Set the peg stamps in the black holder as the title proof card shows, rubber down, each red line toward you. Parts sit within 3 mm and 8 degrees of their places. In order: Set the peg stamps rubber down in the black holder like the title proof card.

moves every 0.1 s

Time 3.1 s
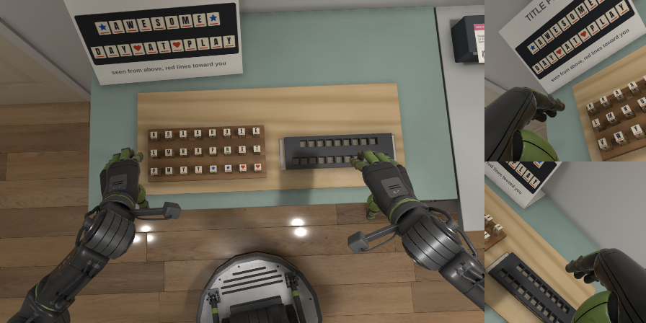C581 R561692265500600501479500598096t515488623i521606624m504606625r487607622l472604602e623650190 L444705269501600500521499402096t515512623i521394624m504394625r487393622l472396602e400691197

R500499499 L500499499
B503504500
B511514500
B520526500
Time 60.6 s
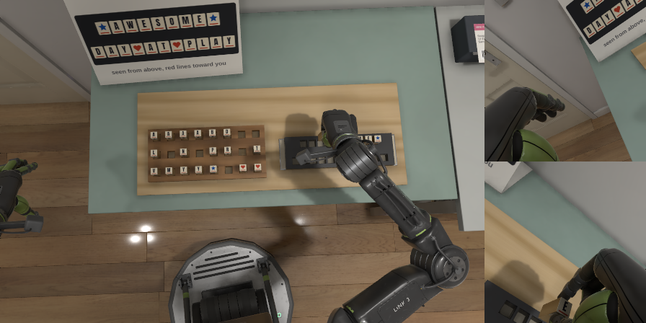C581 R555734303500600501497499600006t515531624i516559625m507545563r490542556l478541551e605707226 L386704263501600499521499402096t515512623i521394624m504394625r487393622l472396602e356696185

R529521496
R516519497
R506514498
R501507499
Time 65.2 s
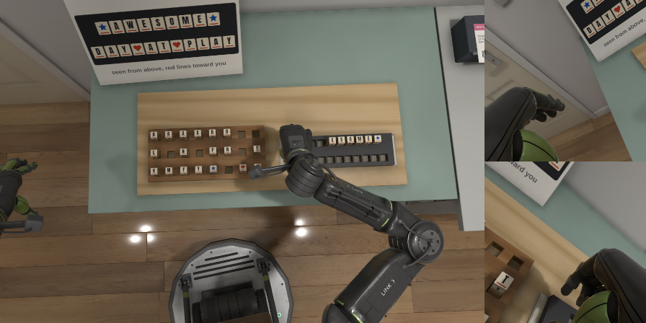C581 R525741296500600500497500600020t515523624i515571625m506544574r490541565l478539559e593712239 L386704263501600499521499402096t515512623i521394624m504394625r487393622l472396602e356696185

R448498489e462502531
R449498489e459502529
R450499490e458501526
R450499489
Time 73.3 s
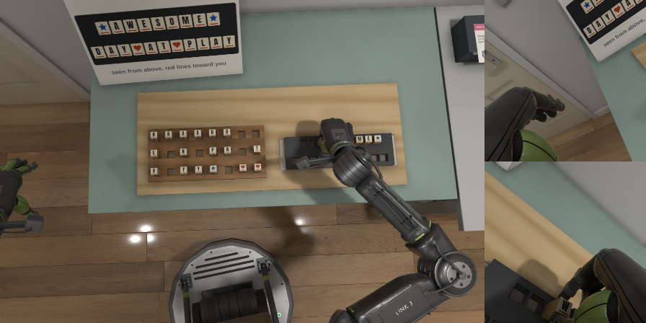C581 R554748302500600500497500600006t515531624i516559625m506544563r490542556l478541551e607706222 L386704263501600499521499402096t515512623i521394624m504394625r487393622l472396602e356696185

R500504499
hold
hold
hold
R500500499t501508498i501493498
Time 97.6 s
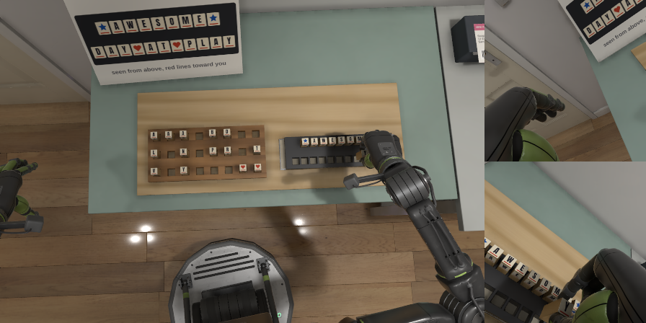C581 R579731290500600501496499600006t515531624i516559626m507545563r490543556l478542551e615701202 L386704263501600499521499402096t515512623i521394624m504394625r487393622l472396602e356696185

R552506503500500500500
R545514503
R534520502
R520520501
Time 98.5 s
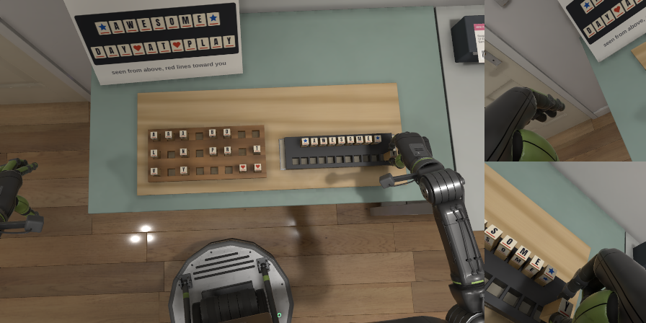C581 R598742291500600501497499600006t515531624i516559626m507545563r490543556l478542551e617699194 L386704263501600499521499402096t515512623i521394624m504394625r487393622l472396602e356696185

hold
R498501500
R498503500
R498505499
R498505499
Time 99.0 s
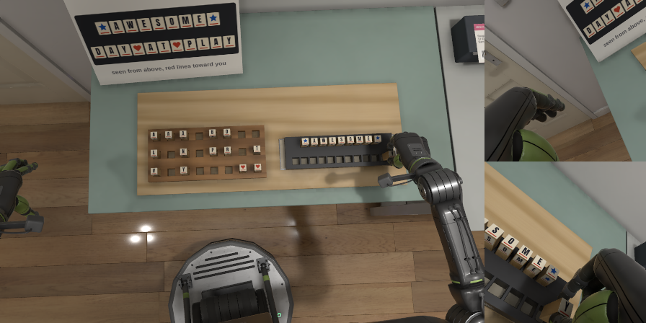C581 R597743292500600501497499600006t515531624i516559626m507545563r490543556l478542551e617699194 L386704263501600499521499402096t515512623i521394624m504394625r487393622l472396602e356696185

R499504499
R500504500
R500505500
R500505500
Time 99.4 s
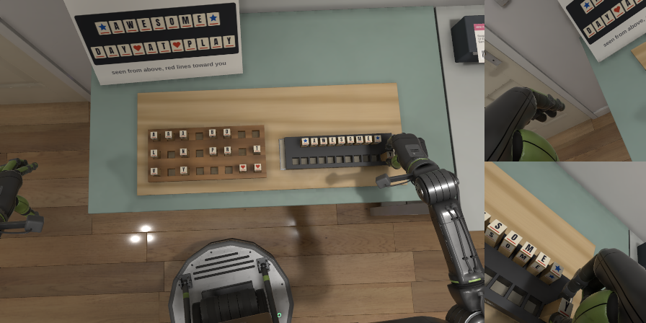C581 R597746292500600501497499600006t515531624i516559626m507545563r490543556l478542551e617699194 L386704263501600499521499402096t515512623i521394624m504394625r487393622l472396602e356696185

R499504499
R500504499
R500504499
R500504499
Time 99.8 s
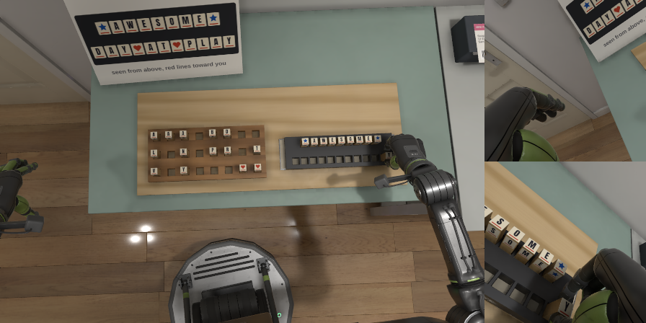C581 R597748292500600501497499600006t515531624i516559626m507545563r490543556l478542551e617699194 L386704263501600499521499402096t515512623i521394624m504394625r487393622l472396602e356696185

hold
hold
R499499500t501512497i502486495
R499500500t501505499i501494498
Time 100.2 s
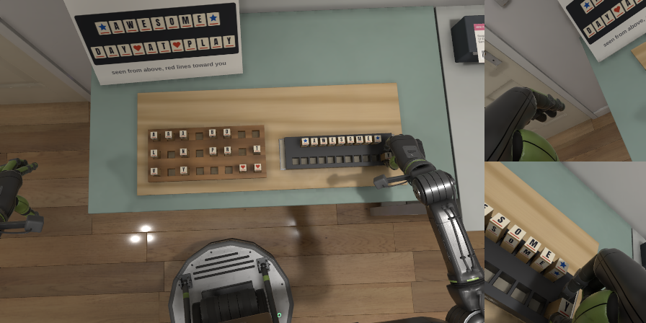C581 R597749292500600501497499600006t515531624i516559626m507545563r490543556l478542551e617699194 L386704263501600499521499402096t515512623i521394624m504394625r487393622l472396602e356696185

Rt500499500i500501500
Rt500498500i500503500
R500499499t500496500i499505500
R500496500t500490500i499513499m500498503r500498503l500499503
R499489500t500492500i499511499m500499504r500499503
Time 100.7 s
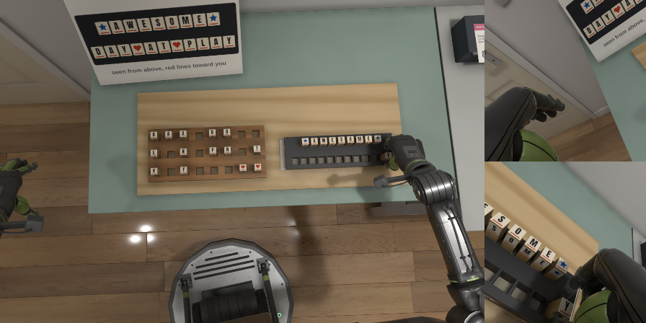C581 R597749292500600501497499600014t515526624i515565626m507545563r490543556l478541551e617699194 L386704263501600499521499402096t515512623i521394624m504394625r487393622l472396602e356696185

R495483500t500497500i500506500m500499507r500498507l501498506
R480481502m499500506r500500504l500499504
R464483504m499500506r500500502l500500503
R453489505i500499500m500499504r500500502l500500502
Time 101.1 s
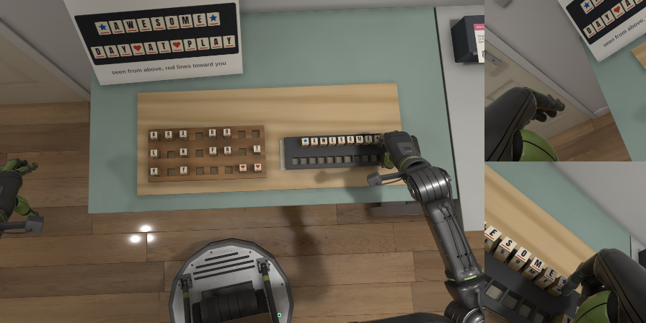C581 R589742293500600501497499600020t515523624i515572626m506544571r490542562l478540557e616700197 L386704263501600499521499402096t515512623i521394624m504394625r487393622l472396602e356696185

R448495505m500500502
R446498505m500500502r500500502
R447499505r500500502l501500501
R447499505l501500501e486504536 Le500500499
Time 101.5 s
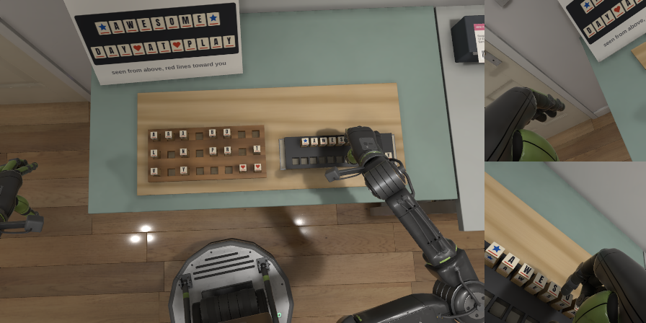C581 R566741295500600500497500600020t515523624i515571626m506543574r490541564l478539558e613703211 L386704263501600499521499402096t515512623i521394624m504394625r487393622l472396602e356696185

R447499505e483502538
R447499505r500499501
R447500505l500500501
R447499505
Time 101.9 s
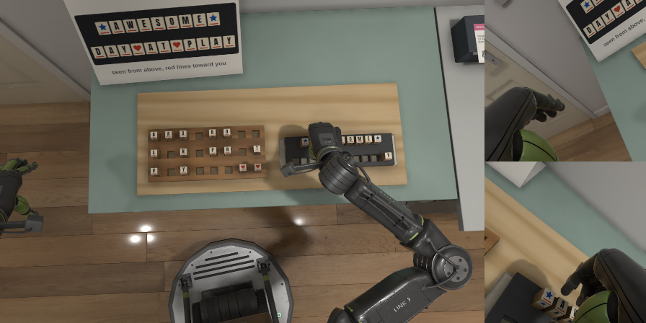C581 R542741298500600500497500600020t515523624i515571626m506543574r490540566l479539559e604705228 L386704263501600499521499402096t515512623i521394624m504394625r487393622l472396602e356696185

R447498505
R448498505e465502537
R447499505e462500535
R447499504e460500532
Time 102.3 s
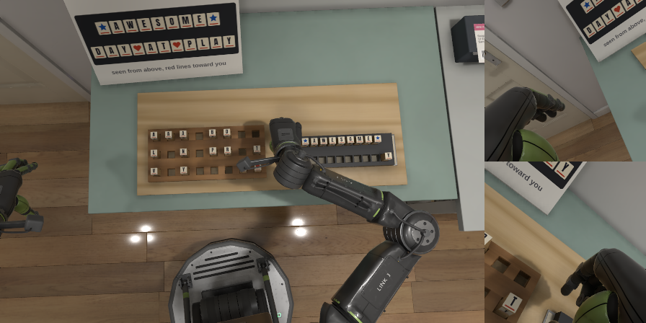C581 R518741301500600500497500600020t515523624i515571626m506543574r490540566l479539560e588706245 L386704263501600499521499402096t515512623i521394624m504394625r487393622l472396602e356696185

R448499504e458499529
R448499505
R448498505
R448498505
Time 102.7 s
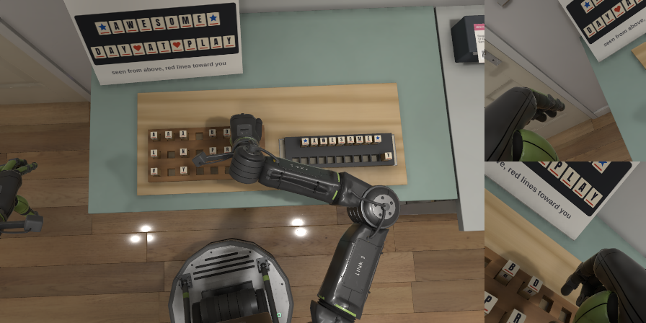C581 R495741303500600499497501600020t515523624i515571626m506543574r490540566l479539560e568706256 L386704263501600499521499402096t515512623i521394624m504394625r487393622l472396602e356696185

R448499505
R449499505e450495512
R449499504
R454501504
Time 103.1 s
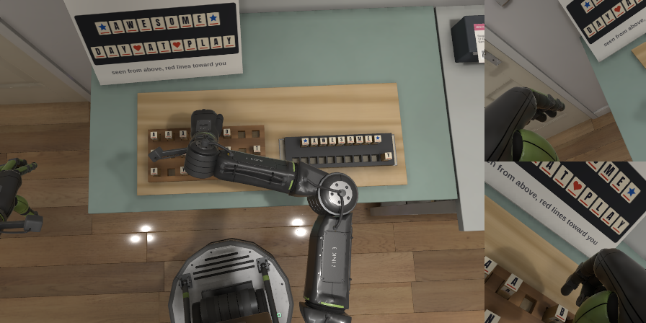C581 R471741306500600499497501600020t515523624i515571626m506543574r490540566l479539560e545705262 L386704263501600499521499402096t515512623i521394624m504394625r487393622l472396602e356696185

R462505503501500500500
R475508502
R487509501
R497505500
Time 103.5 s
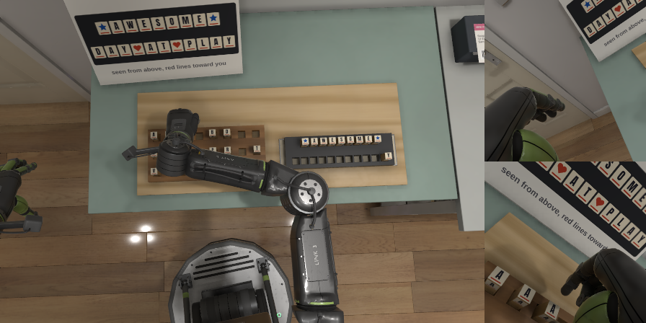C581 R459744307501600500497500600020t515523624i515571626m506543574r490540566l479539560e533706262 L386705263501600499521499402096t515512623i521394624m504394625r487393622l472396602e356696185

R501501499
R501499499
hold
R501500499t500505500i500494500
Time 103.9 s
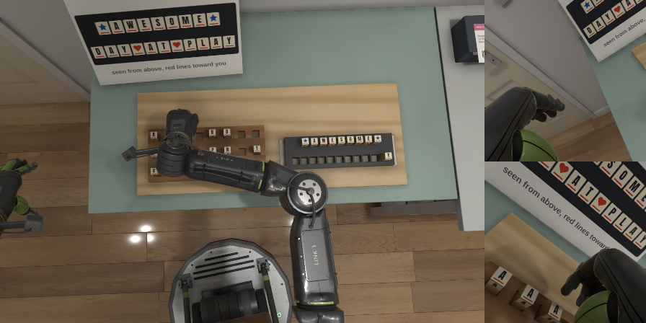C581 R459745307500600500497500600020t515523624i515571626m506543574r490540566l479539560e533707262 L386704263501600499521499402096t515512623i521394624m504394625r487393622l472396602e356696185

R502505499500500501500
R502511499t500505500i500494500
R501512500t500504500i501493500
R501509500t500504500i501494500
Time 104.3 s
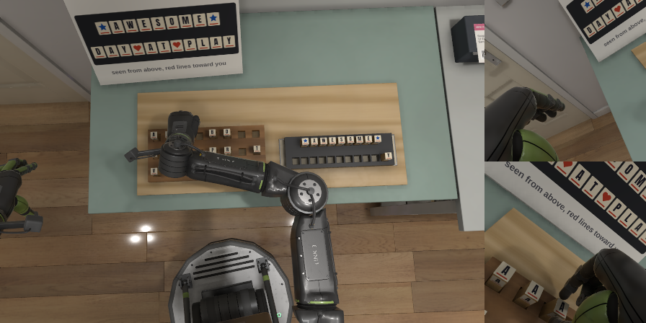C581 R459749307500600500497500600011t515528624i515564626m506543574r490540566l479539560e534709262 L386704263501600499521499402096t515512623i521394624m504394625r487393622l472396602e356696185

R501505499t500504500i501493500
Rt499504500i500493500
Rt500503499i500495498
R501498499t501508497i501490496m500500498r500500498l500500498
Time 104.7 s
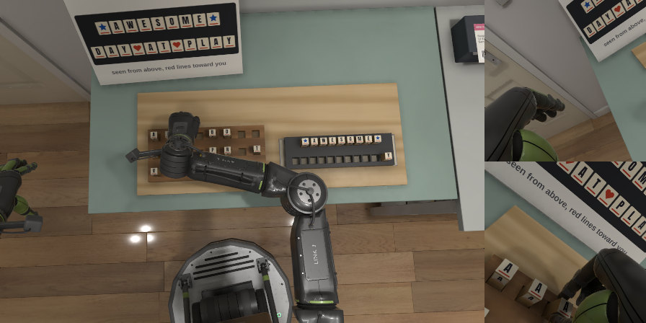C581 R459750307500600500497500600007t515530625i515560627m506543574r490540566l479539560e534710262 L386704263501600499521499402096t515512623i521394624m504394625r487393622l472396602e356696185

R501491499t502514495i503486494m500500497r500500497
R501482499t502515495l501500497e499487501
R503469499m500500497r500500497
R507461499t501515496m500500497r500500497l501501498
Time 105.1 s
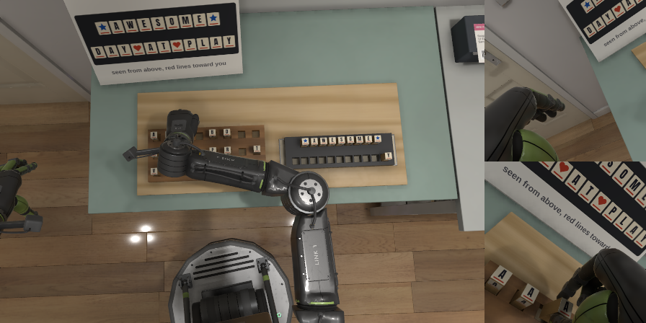C581 R459743307500600500497500600005t515531624i517559626m506544571r490540563l479539557e534705262 L386704263501600499521499402096t515512623i521394624m504394625r487393622l472396602e356696185

R521463497i501486495m500500497l500500498
R537471495m500500497r500500497l500500498
R548484495
R552495494t502514496m500500497r500501497l500501498e549500494
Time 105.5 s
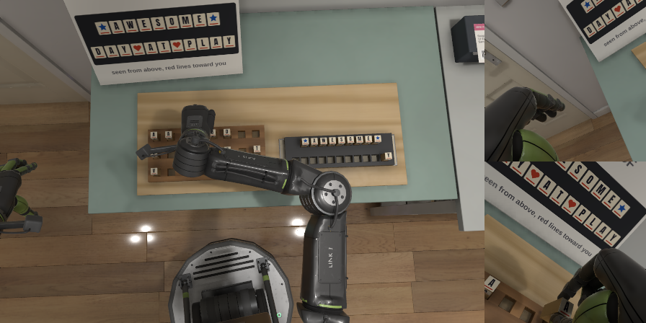C581 R473731306499600500497500600005t515531624i516559625m506544568r490540560l479540554e547701262 L386704263501600499521499402096t515512623i521394624m504394625r487393622l472396602e356696185

R553500493
R552499493m500500497r500501498l500501498
R552499494
R552499494
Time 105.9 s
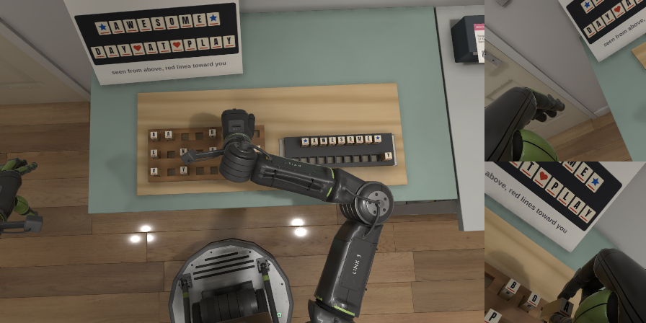C581 R496731303499600501497499600005t515531624i516559625m506544565r490541557l478541552e568702256 L386704263501600499521499402096t515512623i521394624m504394625r487393622l472396602e356696185

R552500493m500501498r499501499l500501499
R552499493e544501474
R553499493e542497471
R552499494r500501499l500500499
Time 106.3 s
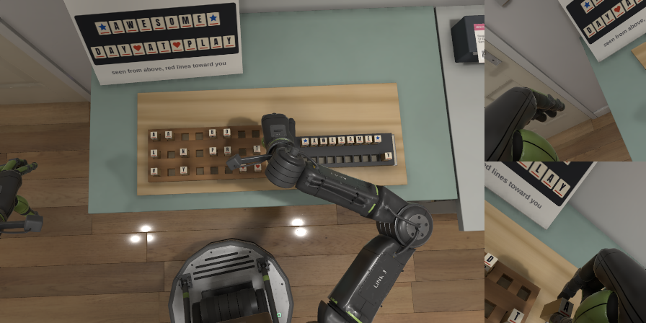C581 R519731300499600501497499600006t515531624i516559625m506545563r490542557l478542552e588703245 L386704263501600499521499402096t515512623i521394624m504394625r487393622l472396602e356696185

R552499494499500500500
R552499493
R552499493
R551499494
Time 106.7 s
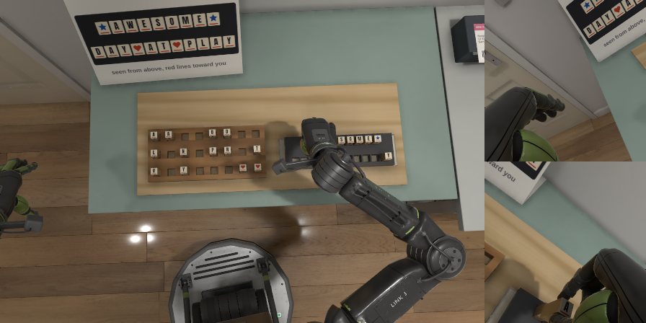C581 R542731297499600500496500600006t515531624i516559625m506545563r490543556l478542551e603703229 L386704263501600499521499402096t515512623i521394624m504394625r487393622l472396602e356696185

R551499494
R552499493
R552499493
R552500493
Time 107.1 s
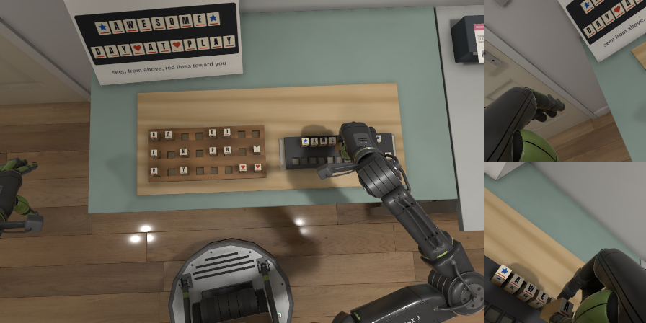C581 R565731295499600500496500600006t515531624i516559625m506545563r490543556l478542551e612702212 L386704263501600499521499402096t515512623i521394624m504394625r487393622l472396602e356696185

R551503493
R550507493
R542514494
R531520496
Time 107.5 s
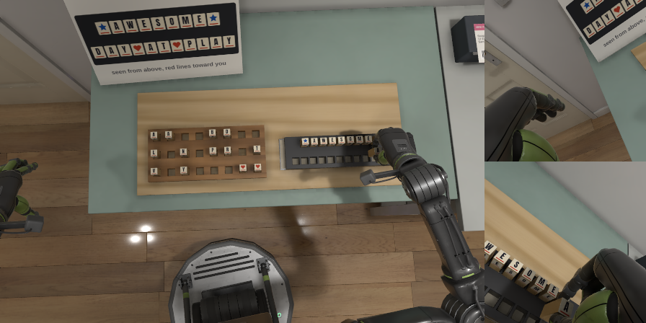C581 R587735292499600500497500600006t515531624i516559625m506545563r490543556l478542551e616700199 L386704263501600499521499402096t515512623i521394624m504394625r487393622l472396602e356696185

R517520498
R506515498
R501508499
hold
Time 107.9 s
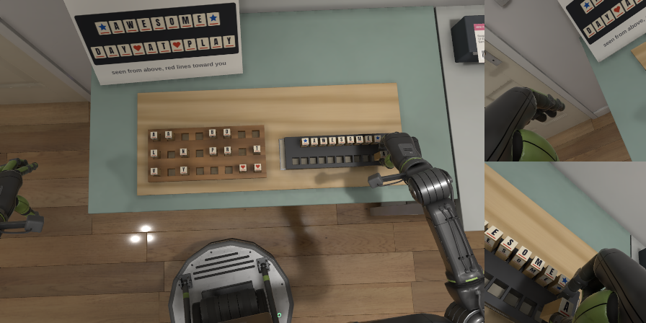C581 R592742291500600500497500600006t515531624i516559625m506545563r490543556l478542551e617700196 L386704263501600499521499402096t515512623i521394624m504394625r487393622l472396602e356696185

hold
hold
R499500499
R499502499
R499504499
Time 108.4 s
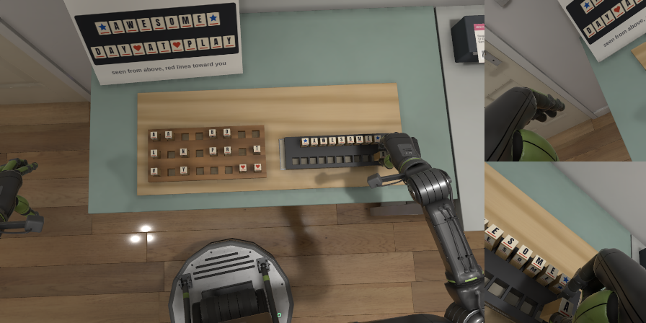C581 R591743291500600500497500600006t515531624i516559625m506545563r490543556l478542551e617700195 L386704263501600499521499402096t515512623i521394624m504394625r487393622l472396602e356696185

R499504499
R500504499
R500505500
R500505500
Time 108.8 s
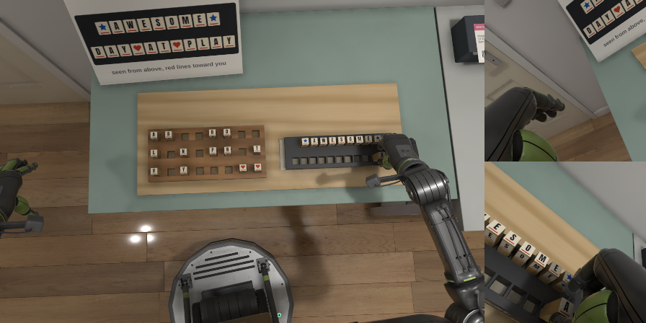C581 R591745291500600500497500600006t515531624i516559625m506545563r490543556l478542551e617700195 L386704263501600499521499402096t515512623i521394624m504394625r487393622l472396602e356696185

R499504499
R499504499
R499505499
R500505500
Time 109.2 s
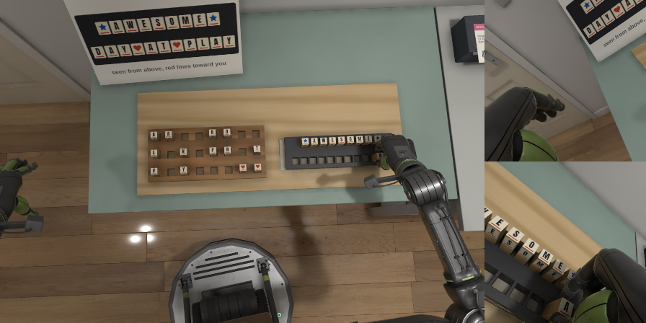C581 R591748291500600500497500600006t515531624i516559625m506545563r490543556l478542551e617700195 L386704263501600499521499402096t515512623i521394624m504394625r487393622l472396602e356696185

R500504500
R499502499
R499500499
hold
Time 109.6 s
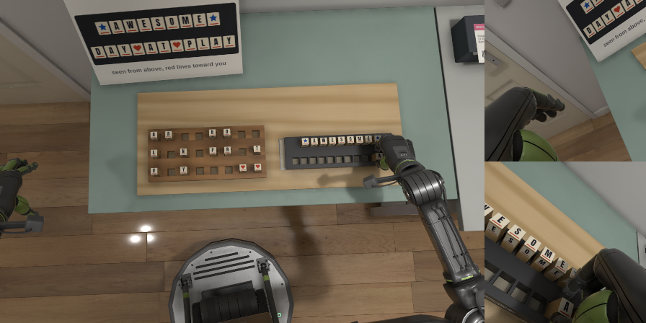C581 R591749291500600500497500600006t515531624i516559625m506545563r490543556l478542551e617700195 L386704263501600499521499402096t515512623i521394624m504394625r487393622l472396602e356696185

hold
Rt501508498i501492498
R500500500t500501500i500499500
Rt500498500i500502500
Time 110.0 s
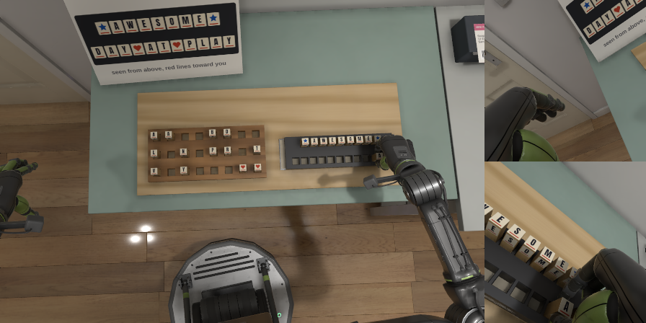C581 R591749291500600500497500600007t515530624i515560626m506545563r490543556l478542551e617700195 L386704263501600499521499402096t515512623i521394624m504394625r487393622l472396602e356696185

Rt500496500i500504500
R499498499t500491500i499511500m500500502r500499502l500499501
R499496499t500491500i499511499m500499505r500499504l501498504
R499489500t500496500i499507499m500497506l501497504
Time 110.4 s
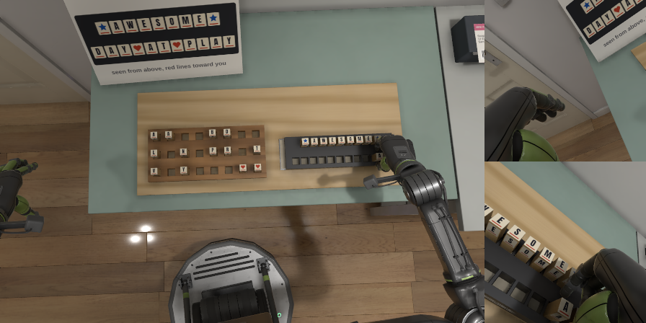C581 R591748291500600500497500600021t515522624i515570625m506544566r490542559l478540553e617700195 L386704263501600499521499402096t515512623i521394624m504394625r487393622l472396602e356696185

R495483500i500502500m500499506r500499506l501499505
R480482500m500500506
R464483500m500500503r500500504l500500502
R453489500i500499500m500500502r500500502l500500502
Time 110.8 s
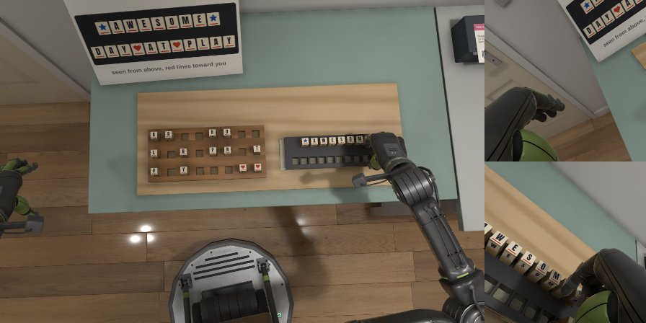C581 R580741291500600500497500600020t515522624i515571626m506543572r490541564l478539557e616700199 L386704263501600499521499402096t515512623i521394624m504394625r487393622l472396602e356696185

R448496500m500500502r500500502
R446499500l501500502
R446499500e489505535
R446499501r500499501e486504537
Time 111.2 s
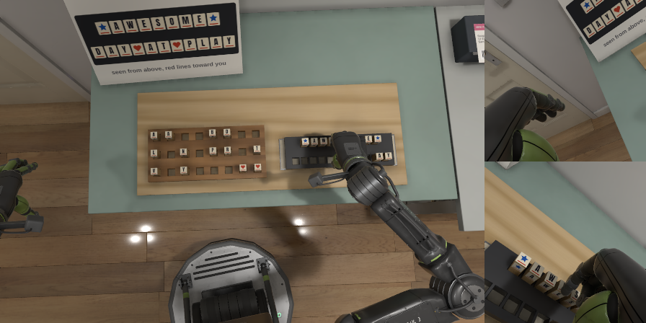C581 R557741292500600500497500600020t515523624i515571626m507543574r490541565l479539559e612703212 L386704263501600499521499402096t515512623i521394624m504394625r487393622l472396602e356696185

R446499501e481505540
R447499500e478505540
R447498500
R446499500
